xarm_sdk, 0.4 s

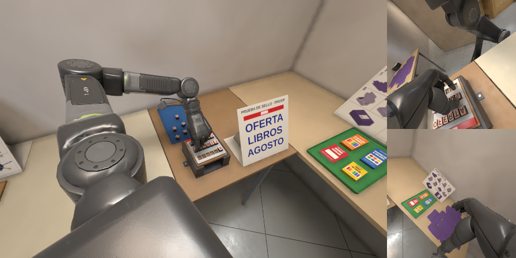R 538 -216 647, 0 0 -100, 100 0 0, 96, tips 15 -12 123, 21 106 124, 4 106 125, -13 107 122, -28 104 102. L 284 364 122, 0 0 -100, 20 98 0, 12, tips 17 -28 124, 21 -65 125, 6 -45 64, -10 -42 57, -22 -42 52. Base. Head 52 47. Camera 41 65 623, 42 54 -73, 79 -61 0
right.set_servo_cartesian([538.4, -216.2, 646.8, 179.9, 0.1, 90.0])
right.set_gripper_position(850)
right.move_thumb(14.9, -12.0, 123.1)
right.move_index(21.1, 105.6, 124.2)
right.move_middle(3.9, 106.3, 125.3)
right.move_ring(-12.6, 106.7, 121.6)
right.move_little(-28.2, 104.3, 102.2)
left.set_servo_cartesian([283.5, 363.8, 122.1, 180.0, 0.0, 168.7])
left.set_gripper_position(103)
left.move_thumb(16.5, -28.0, 124.1)
left.move_index(21.4, -64.5, 125.5)
left.move_middle(6.4, -44.8, 63.5)
left.move_ring(-10.2, -42.4, 56.9)
left.move_little(-22.2, -41.9, 51.8)
base.move(0.0, 0.0, 0.0)
head.move(52.3, 46.6)

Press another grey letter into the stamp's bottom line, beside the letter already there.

right.set_servo_cartesian([538.6, -215.8, 646.5, 179.9, 0.0, 90.0])
left.set_servo_cartesian([297.9, 380.6, 132.1, 180.0, 0.0, 187.0])
left.set_gripper_position(126)
left.move_thumb(15.7, -26.3, 124.1)
left.move_index(15.8, -67.0, 125.5)
left.move_middle(6.4, -43.8, 73.6)
left.move_ring(-10.2, -40.8, 61.9)
left.move_little(-21.6, -39.8, 57.7)
